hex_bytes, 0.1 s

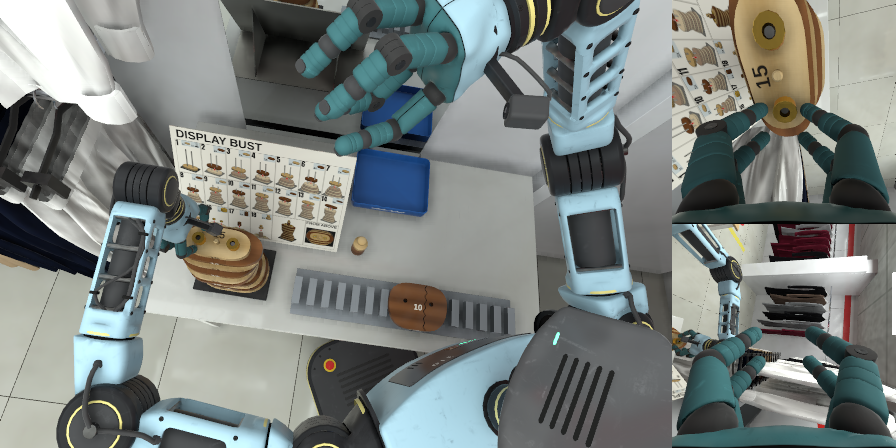R 22 240 181, -86 25 -45, -23 -97 -10, 44, tips 19 -30 131, 19 30 131, -19 30 131, -19 -30 131. L -222 735 232, 0 100 1, -33 1 -94, 33, tips 18 24 131, 19 -24 131, -19 -24 131, -19 24 131. Base. Camera 1006, 9 94 34, 100 -9 0

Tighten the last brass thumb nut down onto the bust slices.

80080080080080080098E8008008008008008008008008008008008008108388067FE7FC526B48800800800800800800800800800800800800800800800
